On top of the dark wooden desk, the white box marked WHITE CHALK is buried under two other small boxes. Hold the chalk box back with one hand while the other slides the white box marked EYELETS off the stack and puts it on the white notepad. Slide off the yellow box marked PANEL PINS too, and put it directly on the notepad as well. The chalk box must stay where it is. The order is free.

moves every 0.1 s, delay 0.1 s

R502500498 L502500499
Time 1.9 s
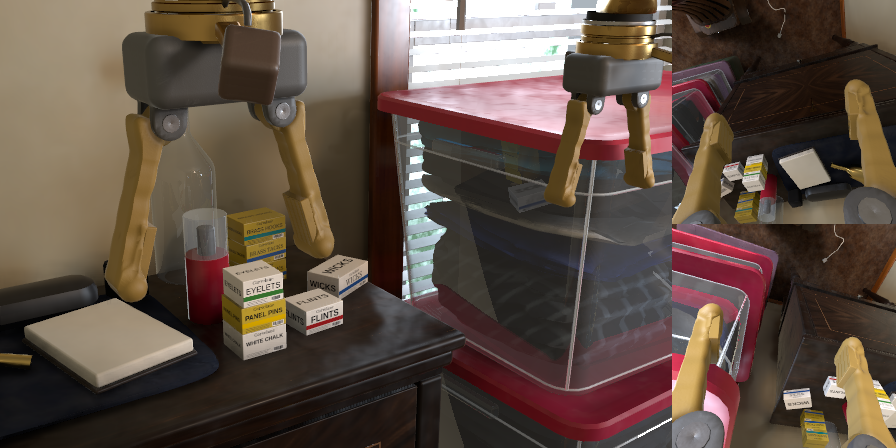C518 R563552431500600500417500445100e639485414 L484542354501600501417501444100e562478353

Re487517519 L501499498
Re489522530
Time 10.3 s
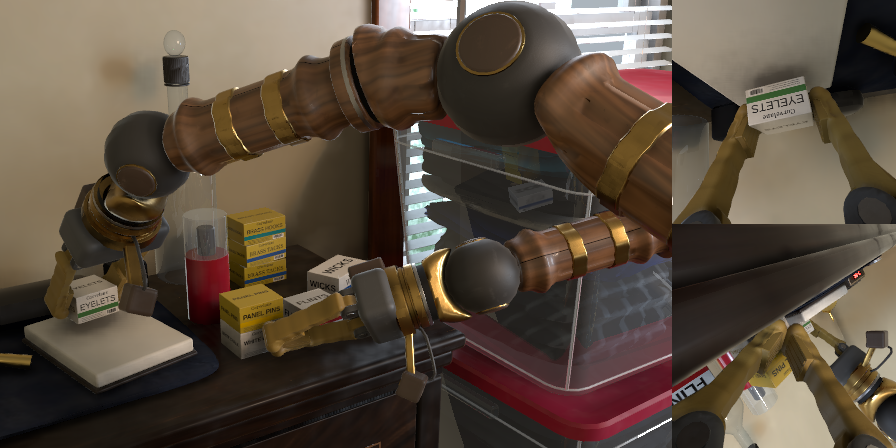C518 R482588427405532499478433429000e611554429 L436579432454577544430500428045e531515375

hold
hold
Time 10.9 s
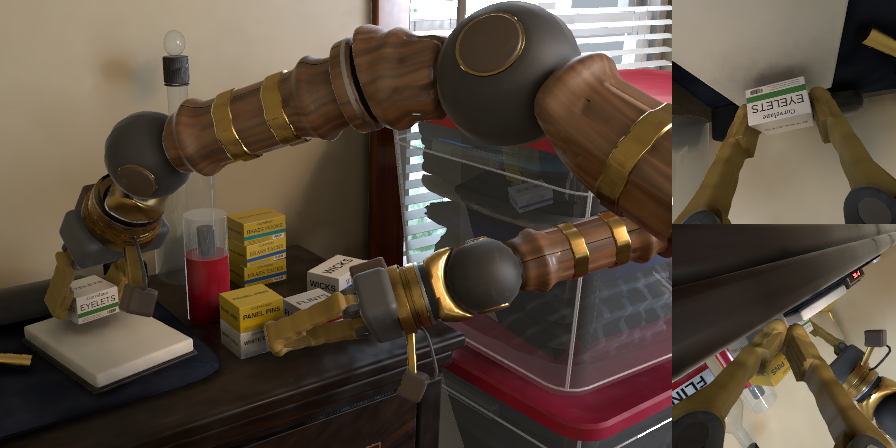C518 R483588427405531499478433429000e611554430 L436579432454577544430500428045e531515375

L502506495501500500517
L503503495
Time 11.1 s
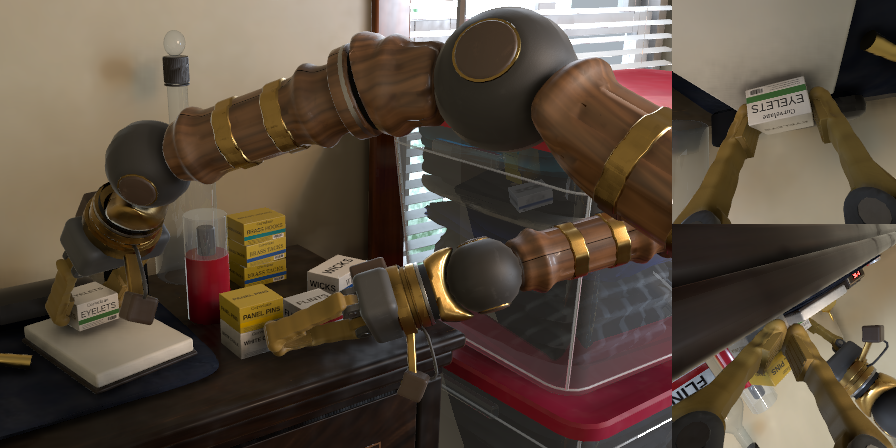C518 R483588427405532499478433429000e611554430 L436581433454577544430500428045e531516375

hold
hold
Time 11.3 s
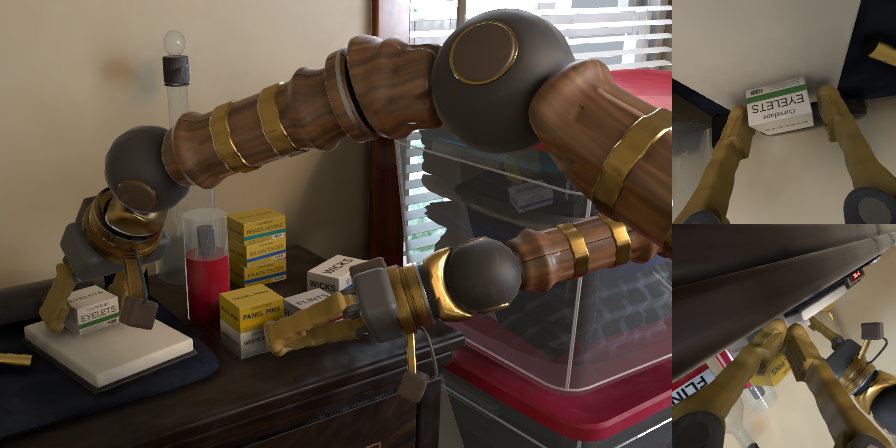C518 R483588427405532499478433429000e611554430 L436582433454577545430500429062e531516375

L503496495
L504485494
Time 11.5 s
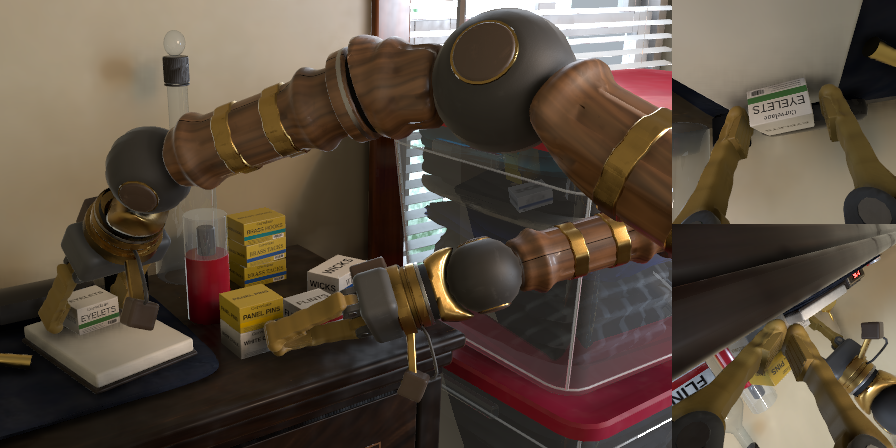C518 R483588427405531499478433429000e611554430 L436582432454577545430500429062e531516375

L507473492501500500513
L519468492501501501500e508499506
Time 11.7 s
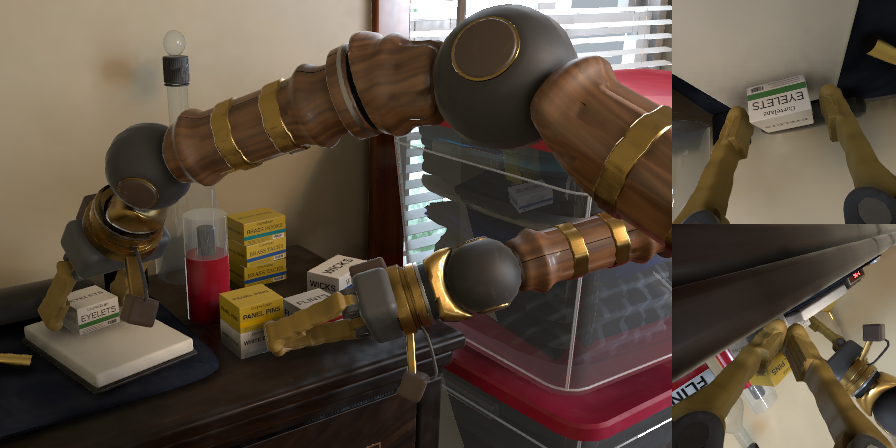C518 R482588427405532499478433429000e611554430 L436580432454577545430500429062e531516375

R510505493 L533471492501503501500e518489507
L548481494500506500500e525484508
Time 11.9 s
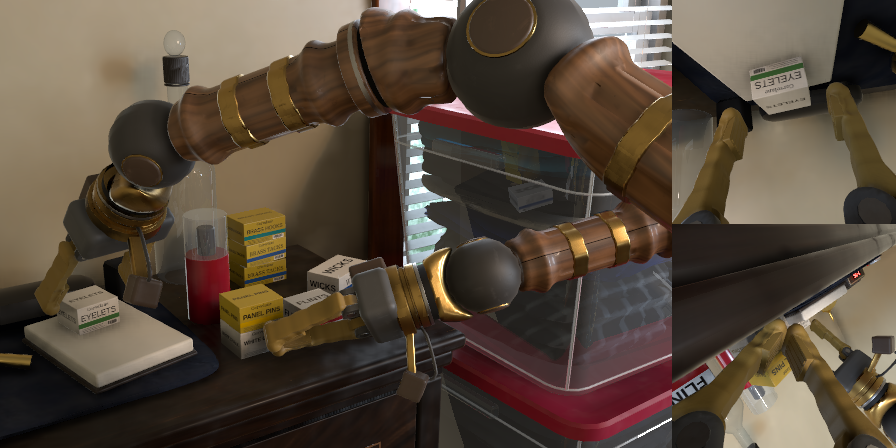C518 R482588427405532499478433429000e611554430 L438575431455577545430500429075e533512374

L557489496500508500500
L562496497500509500500
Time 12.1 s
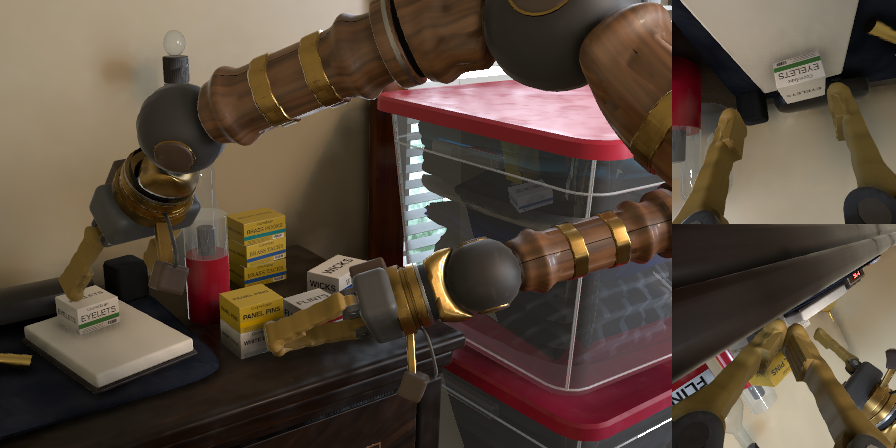C518 R483588427405531499479433429000e611554430 L446572431456577547427500431075e539506374

L564499497501509500500
L565500497501509500500
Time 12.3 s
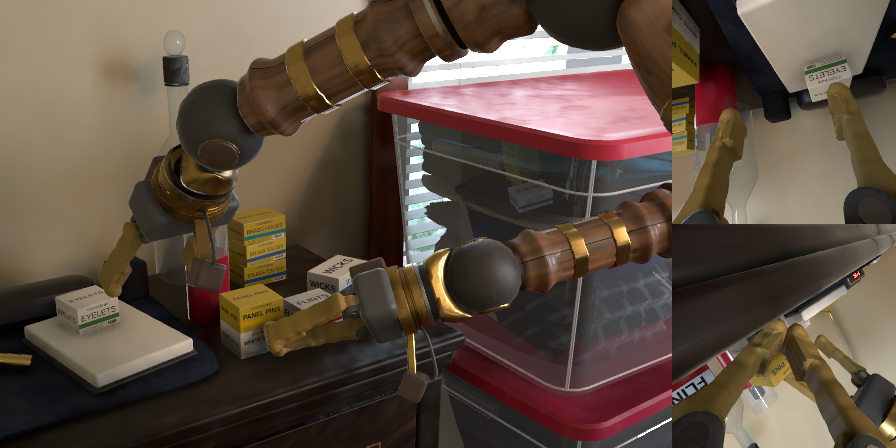C518 R483588427405531499479433429000e611554430 L456572431458576549424500435075e544500373

L563501497500509500500e522488500
L554501497500508500500e518495504
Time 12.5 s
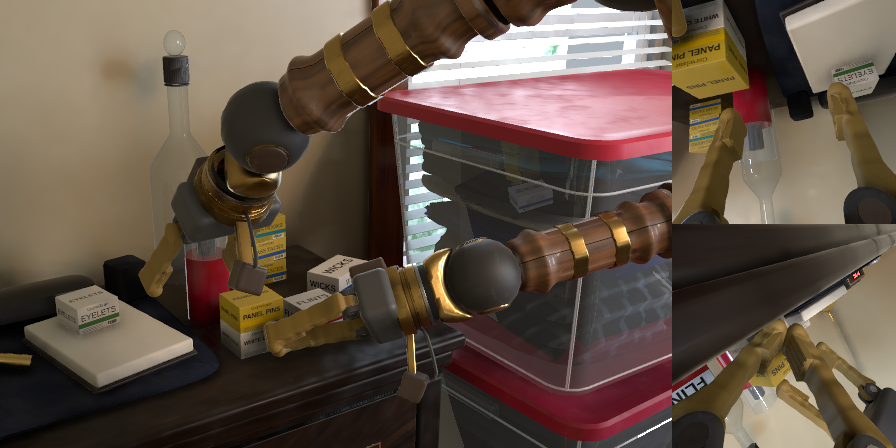C518 R483588427405531499479433429000e611554430 L466572432460576551421500439075e549494370

L543501497500506499500e513501507
L527501497
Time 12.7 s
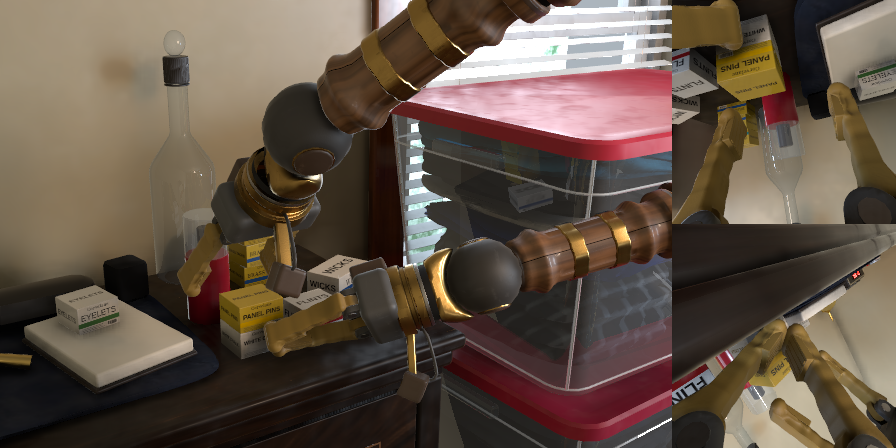C518 R483588427405531499479433429000e611554430 L474572432462576553418499442075e554489367

hold
L505500497
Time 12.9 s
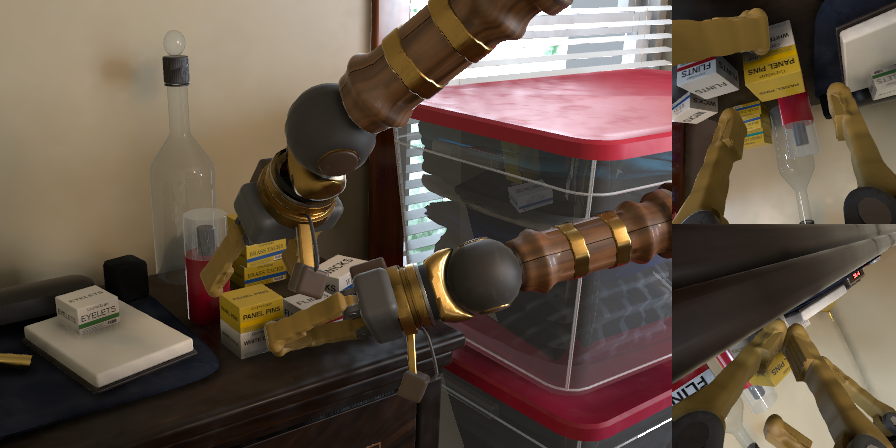C518 R483588427405531499479433429000e611554430 L479572432464576554417500444075e556487366

hold
hold
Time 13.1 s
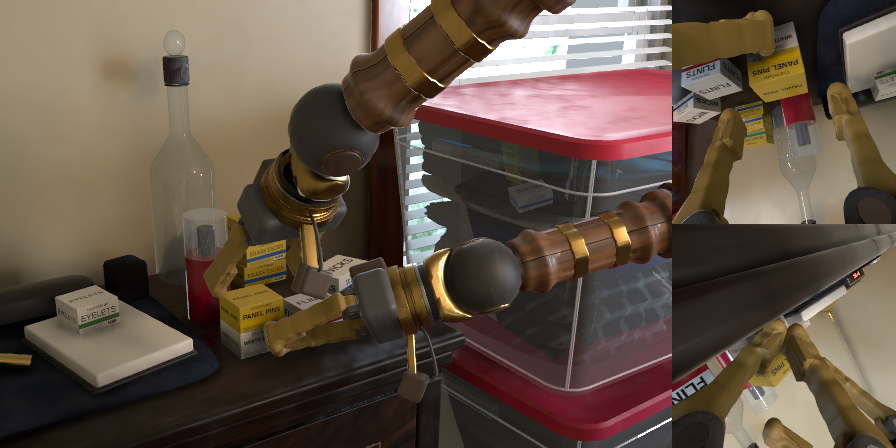C518 R483588427405532499478433429000e611554430 L479572432464576554417500444075e557487366

hold
L498510500
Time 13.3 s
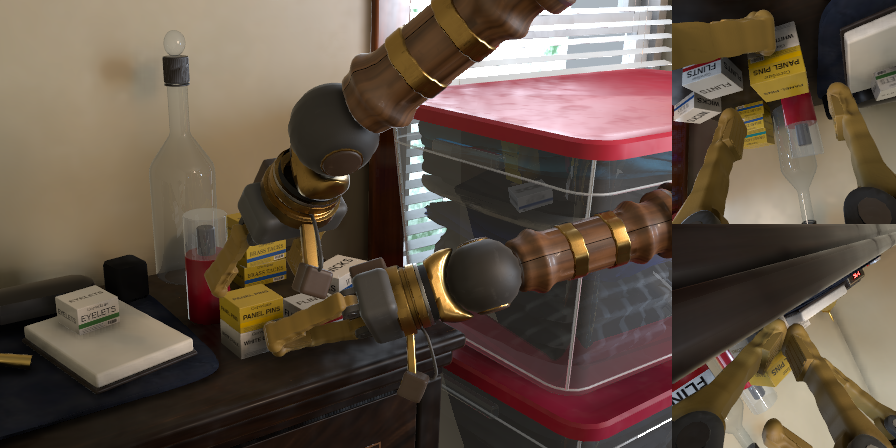C518 R483588427405531499478433429000e611554430 L479572432464577554417500444075e557487366

R509504494e494501492 L495519504500499501500
L493525505
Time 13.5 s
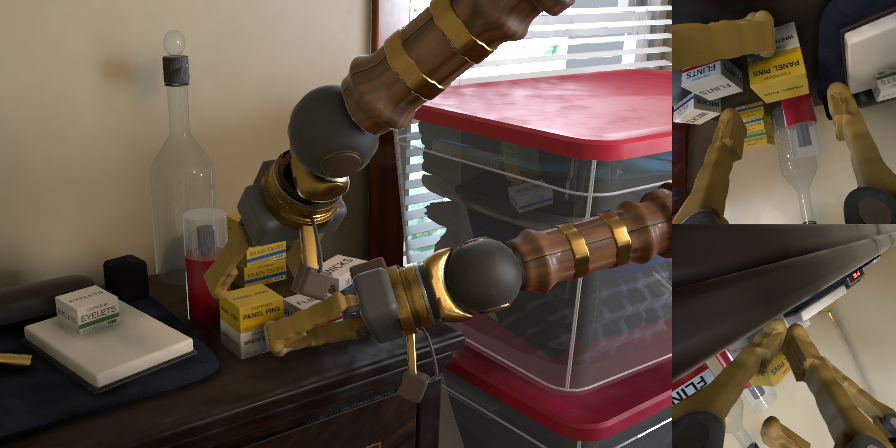C518 R483588427405531499479433429000e611554430 L479574432464577554417500444075e556487366

L494523505500498501500
L496518503
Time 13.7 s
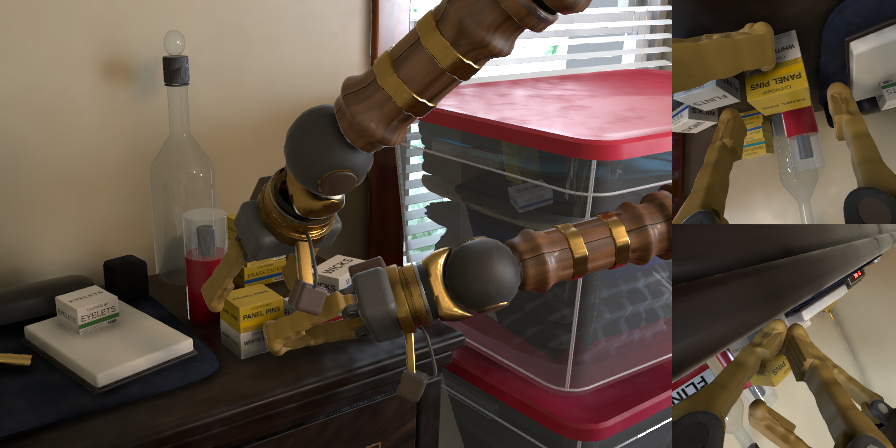C518 R482588427405532499478433429000e611555430 L478578434464577553417500444075e554489367

L498513501500499500500
L500508499
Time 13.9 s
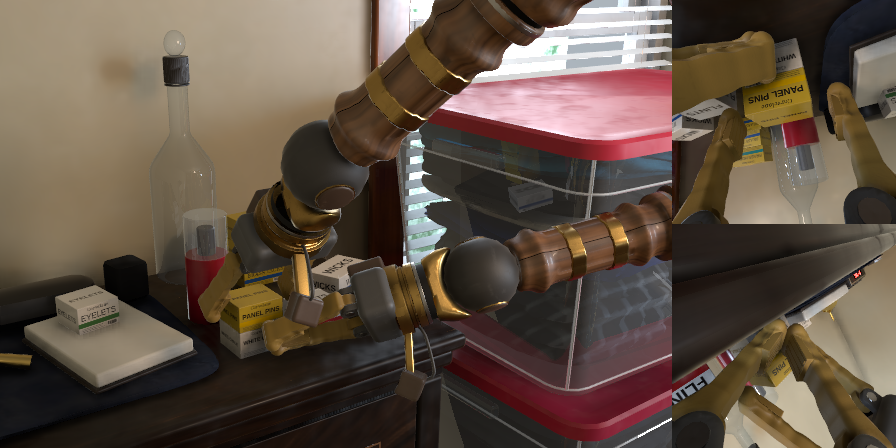C518 R482588427405532499478433429000e611555430 L477581435463577553418500443075e551491368

hold
hold
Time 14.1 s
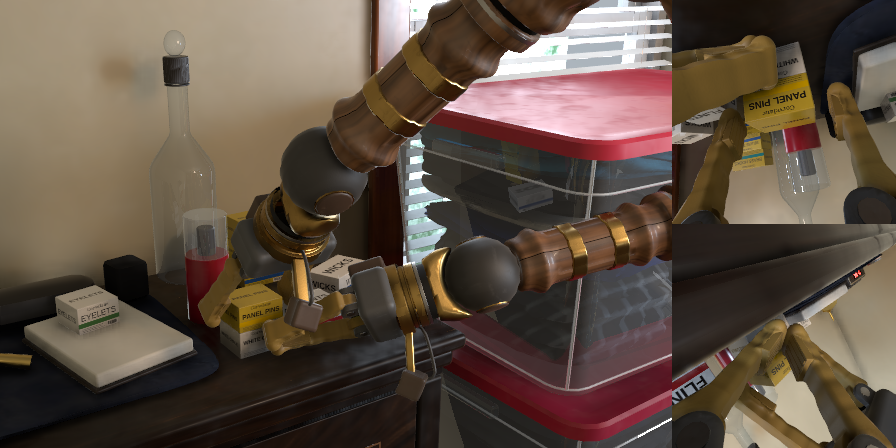C518 R482588427405532499478433429000e611555430 L477582435463577552418500443075e550492369

L500500496501500500473
hold
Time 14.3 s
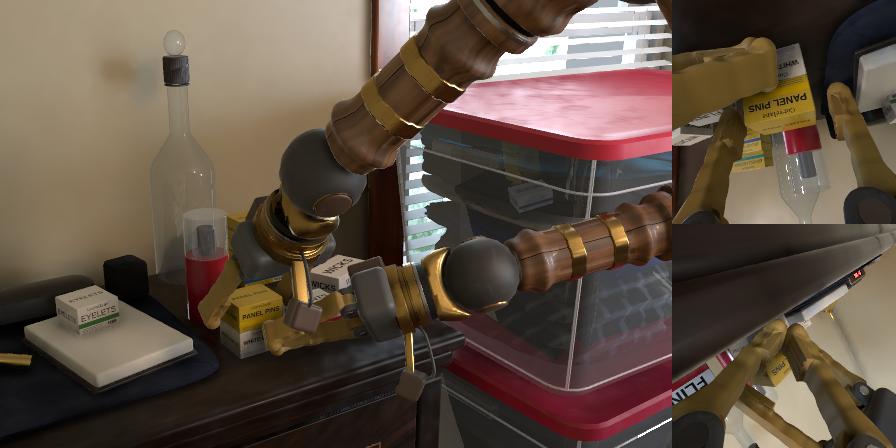C518 R482588427405532499478433429000e611555430 L476582435463577552418500443075e550492369

hold
hold
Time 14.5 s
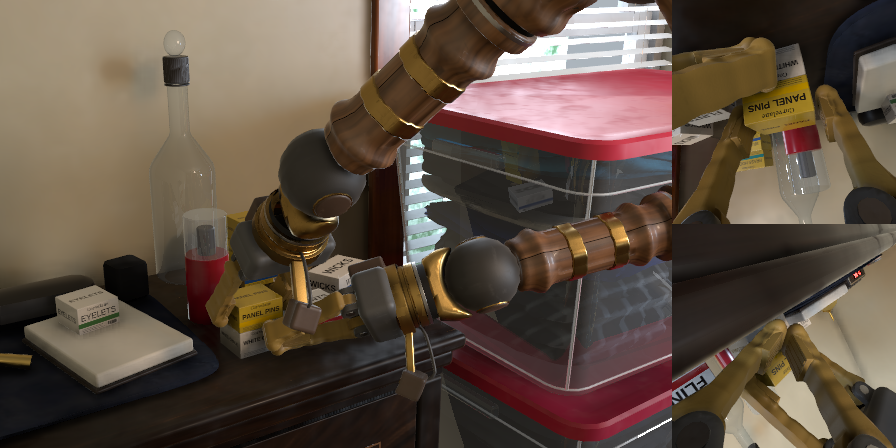C518 R482588427405532499478433429000e611555430 L476582435464577553418500443050e550492368

L499500496
L492499492
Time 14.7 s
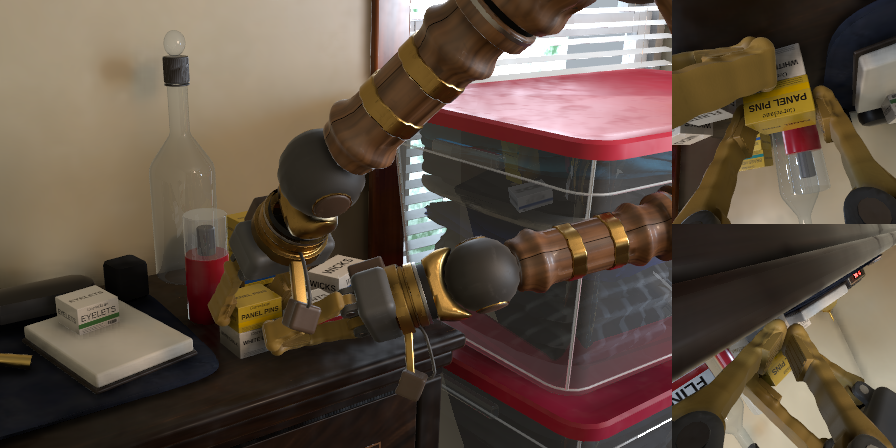C518 R482588427405532499478433429000e611555430 L476582435464577553418500443049e549492368

R511504492499499499500e495498494 L482499488
Re497500495 L473498484
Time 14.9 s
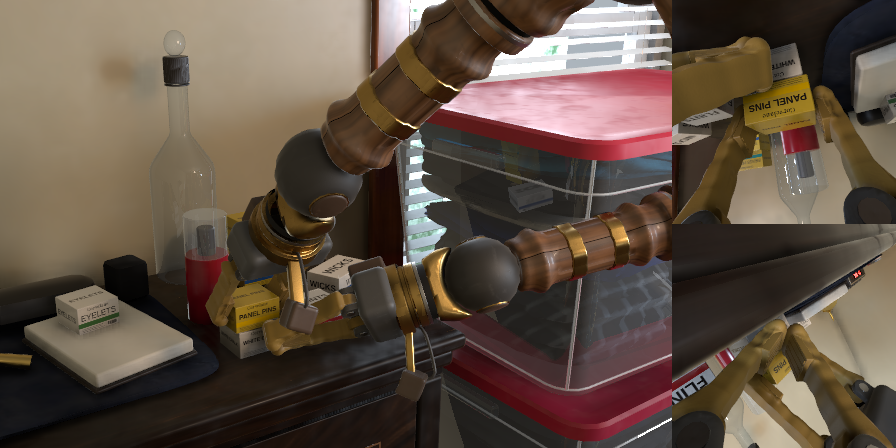C518 R482588427405532499478433429000e611555430 L475582435464577553418500443049e549492368

R510504491 L468498483
L465494481
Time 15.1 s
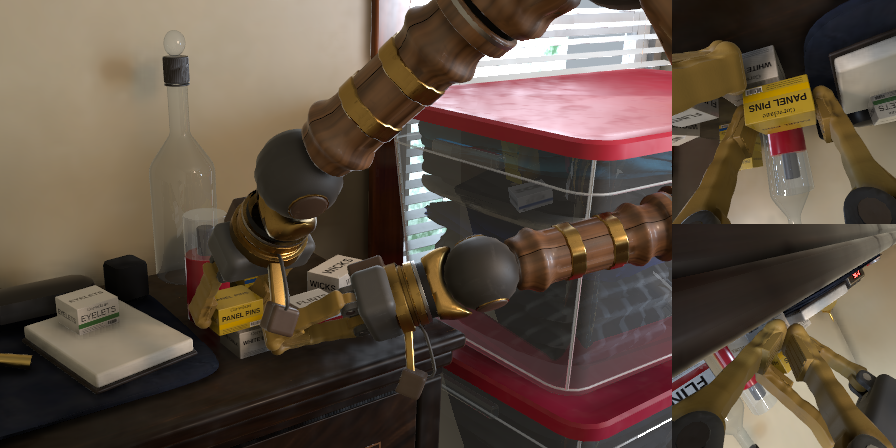C518 R482588427405532498479432429000e611555430 L471582433464577553418500443049e547493368

R511503491e498500495 L464489480500499501500
Re497500496 L462488478500495501500e482527516
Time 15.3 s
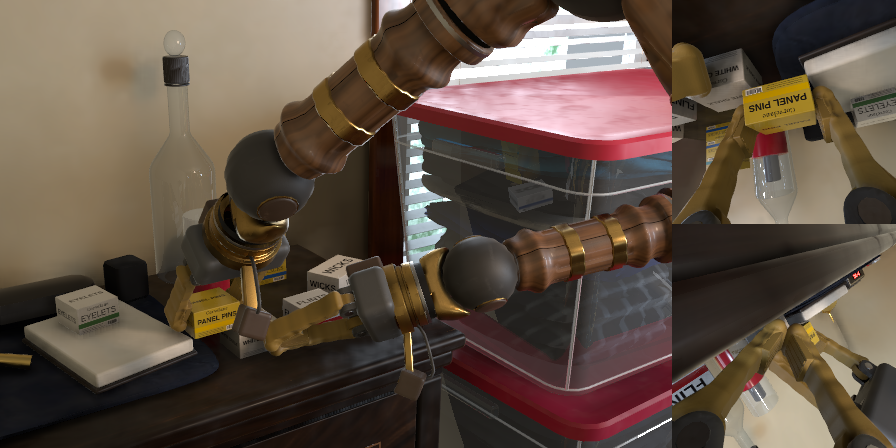C518 R482588427405532498479432430000e611556429 L465581430464577553418500443049e544495367

L461490476500490501500e485530520
L462495477501485501500e487534524
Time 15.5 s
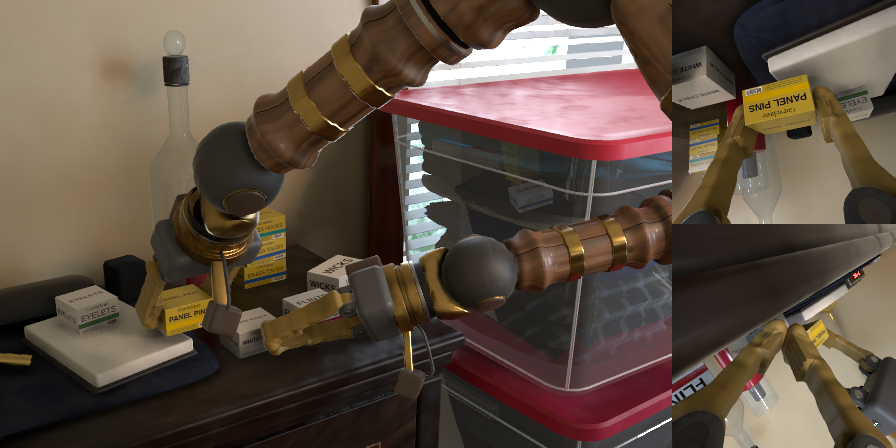C518 R482588427405532498478432430000e611556429 L459579427462577552419500441049e541496366

L465498479501483501500e488535524
L476499484501487501500
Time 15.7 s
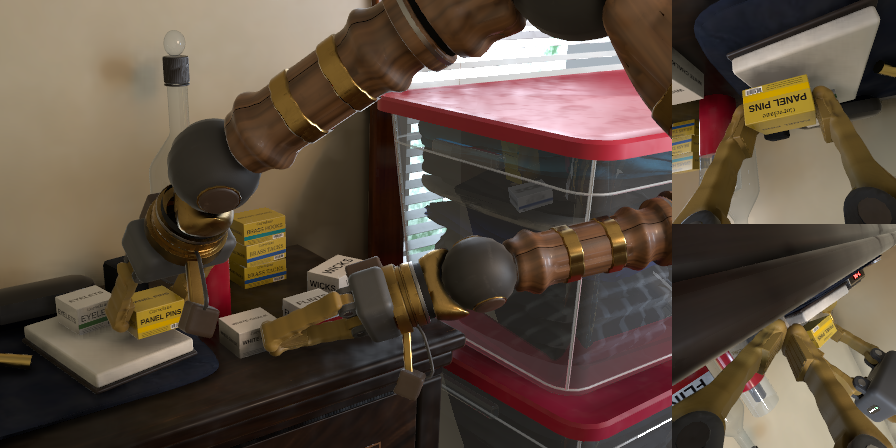C518 R482588427405532498478432430000e611557429 L452579424458577549424500435049e540498368

hold
hold
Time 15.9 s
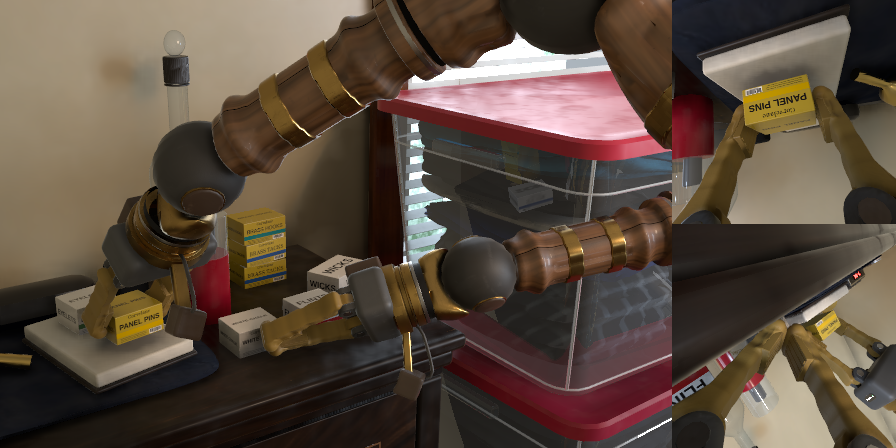C518 R482588427405532498478432430000e611557429 L448579422455577546429500430049e540500369

hold
hold
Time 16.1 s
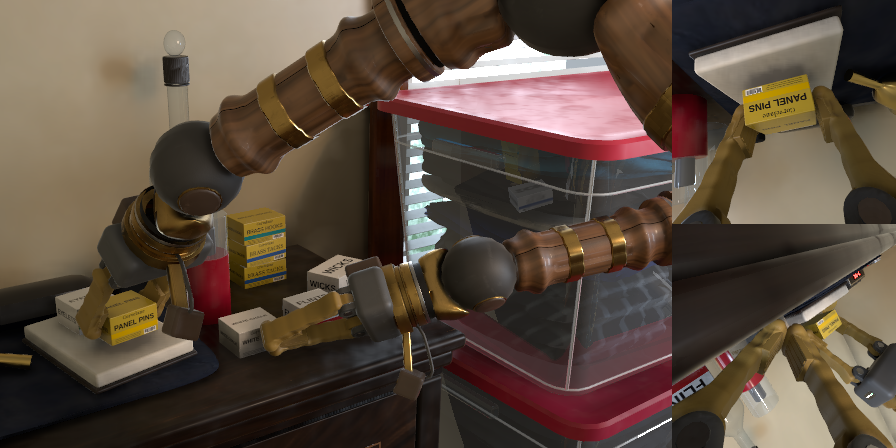C518 R482588427405532498479432430000e611557429 L447579421454576545430500429049e539500369

hold
L501504496
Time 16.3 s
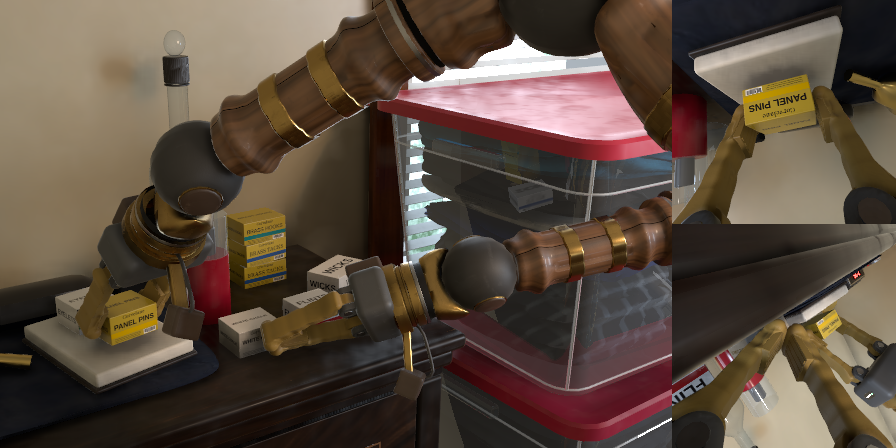C518 R482588427405532498479432430000e611557429 L447579421454576545430500429049e539500370

L501508496
L501510496
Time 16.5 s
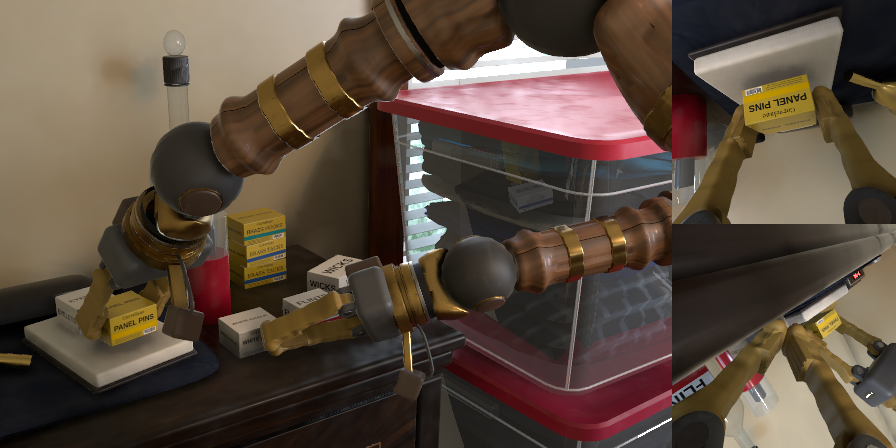C518 R482588427405532498479432430000e611557429 L447579421454576545430500429049e539500370

L501508496500500500517
hold
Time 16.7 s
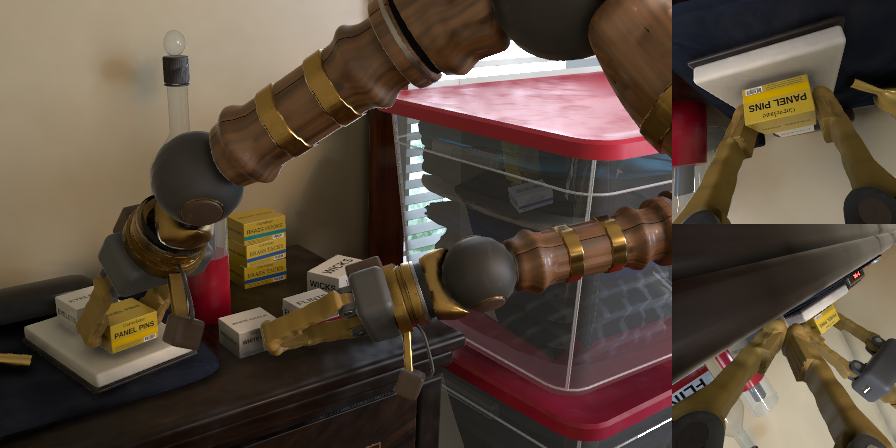C518 R482588427405532498479432430000e611557429 L447581421454576545430500429050e538501369

hold
hold
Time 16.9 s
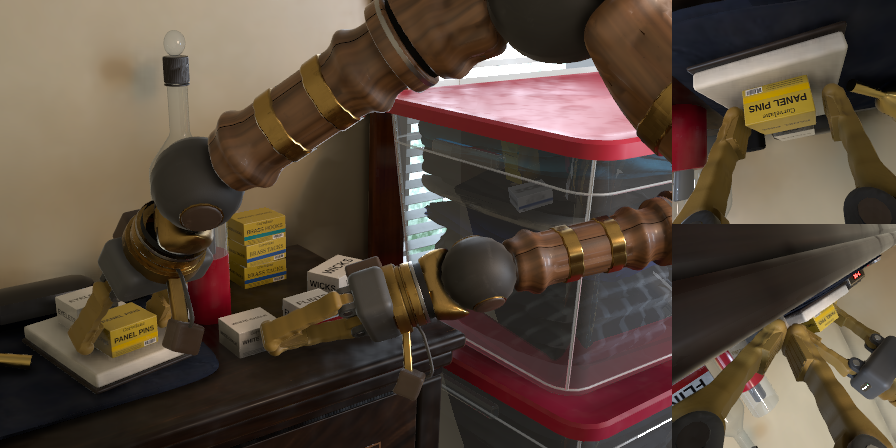C518 R482588427405532498479432430000e611557429 L447582421454577545430500429067e538501369

R513504489500499499500 L501497496
R517505486e504511504 L502489495
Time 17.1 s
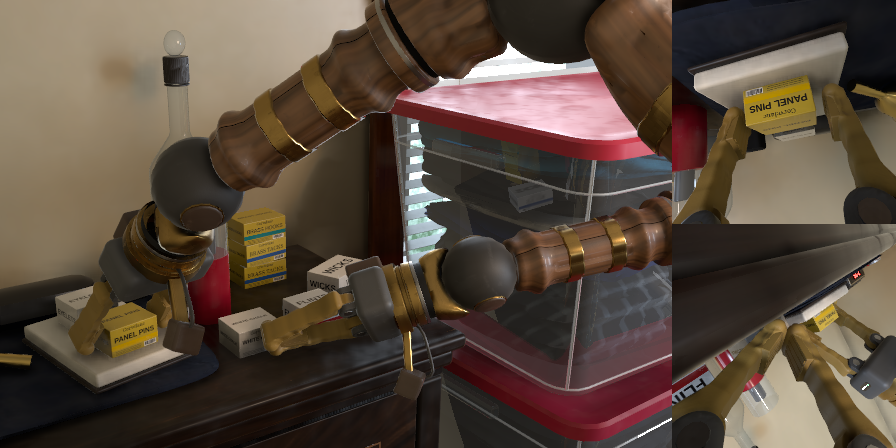C518 R482588427405532498479432430000e611557429 L447582421454577545430500429067e538501369

R522501484501500500500e512518512 L504479494
R528498483501501501500 L507471493500499500534
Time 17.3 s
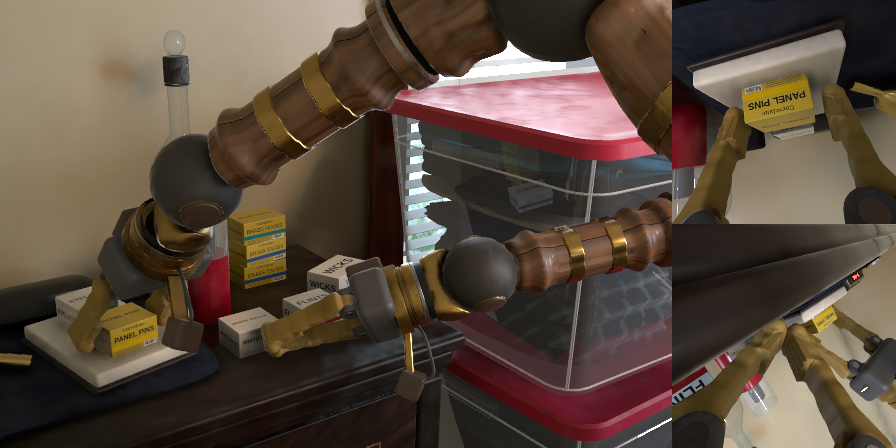C518 R482588426405532498479432430000e611557429 L447581421454577545430500429067e538501369

R534489481 L514463488
R540478478500501501540 L523454481
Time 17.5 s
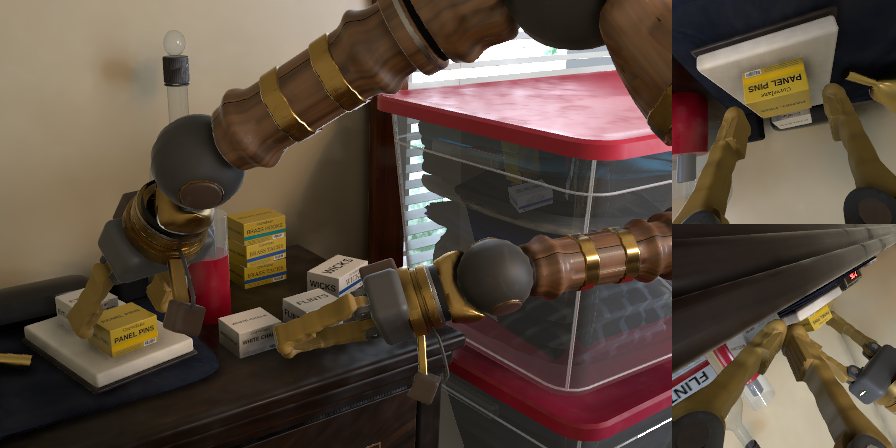C518 R486588425405531499478433429000e614562433 L448576420454577545430499428072e540499369

R542470475500500501540 L529451474e527482500
R542466475500500500540 L532452472501500500500e529482499
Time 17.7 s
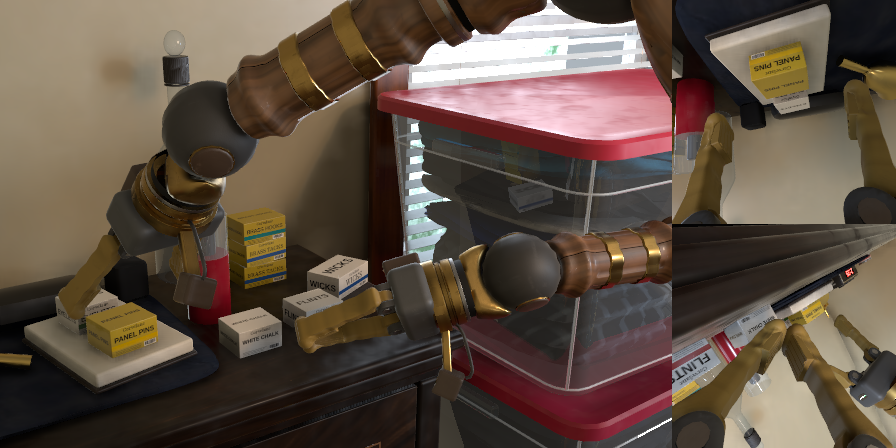C518 R492584422405531500478432430005e618565438 L452569418454577544430499428100e545495368

R533472480500500500540 L527463477
R520483487500500500540 L517478485
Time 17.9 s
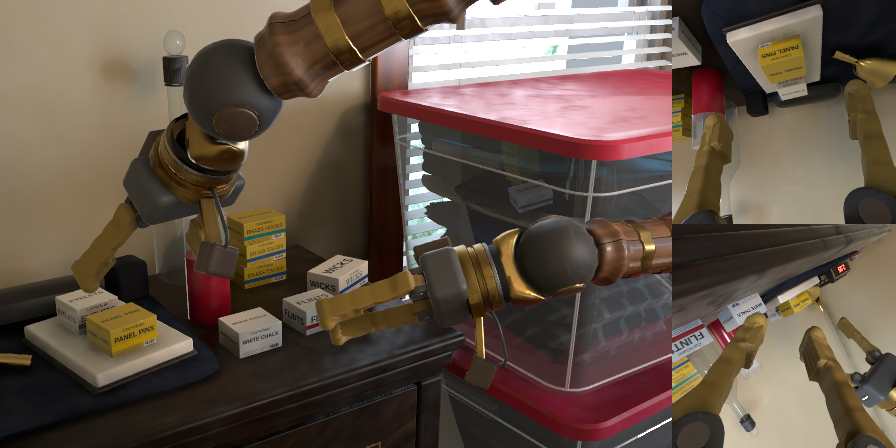C518 R499578419405530500478432430042e623565442 L457561414453576545430500428100e551489365

R508493492500499500540
R502499496500499500532
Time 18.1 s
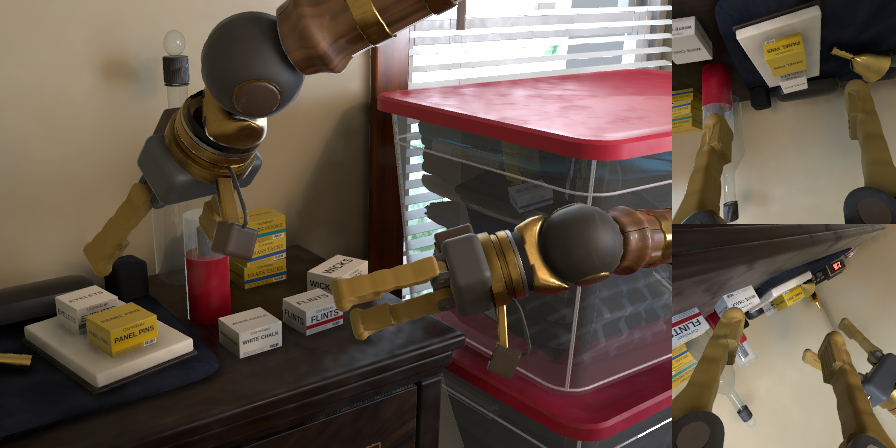C518 R502576417405530500479432430078e625564444 L460558412454576545430500428100e555486364

hold
hold
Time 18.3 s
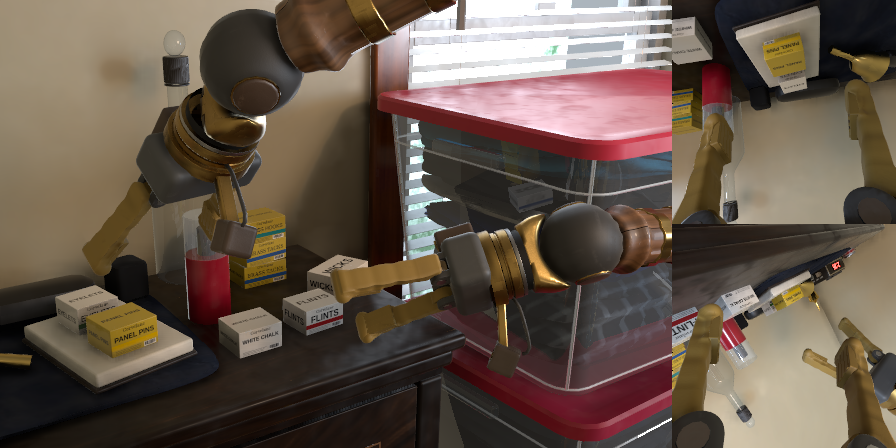C518 R502576417405530500479432430100e625564445 L459558412454577545430500428100e556486364

hold
hold
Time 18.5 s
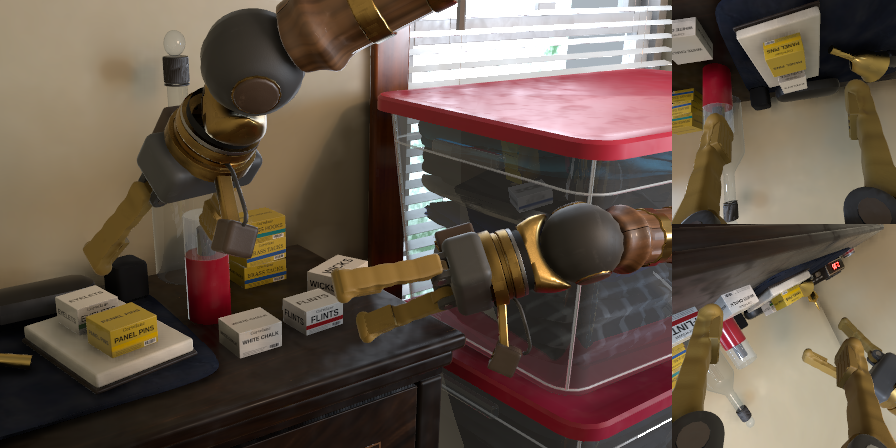C518 R502575417405530500479432430100e625564445 L460558412454577545430500428100e556486364

R501501496
R501501496
hold
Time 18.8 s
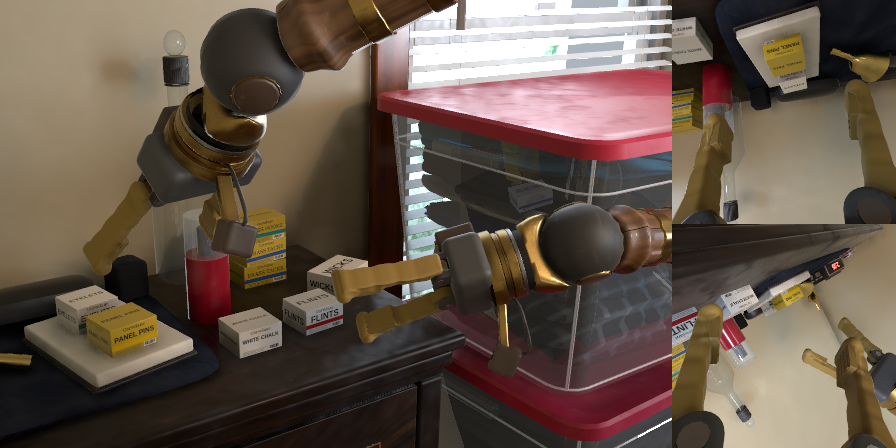C518 R502575417405530499479432430100e625564445 L460558412454577545430500428100e556486364

R502501496
hold
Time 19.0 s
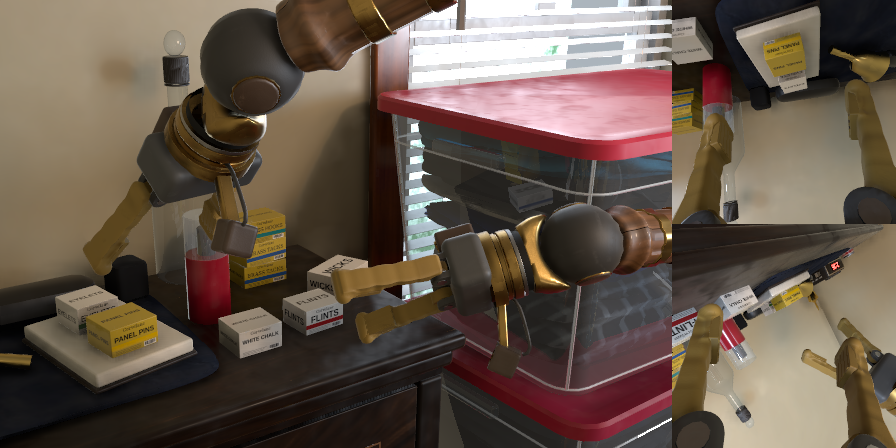C518 R502576417405530499479432430100e625564445 L460558412454577545430500428100e556486364

hold
hold
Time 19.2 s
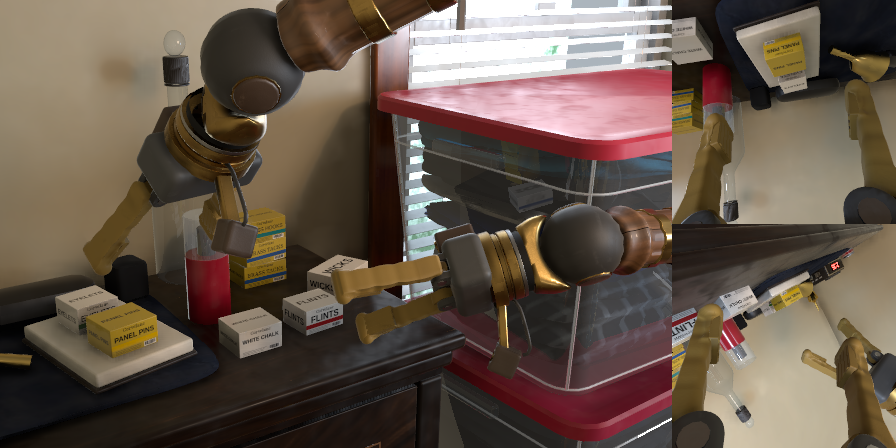C518 R502576417405530499479432430100e625564445 L460558412454577545430500428100e556486364

hold
hold
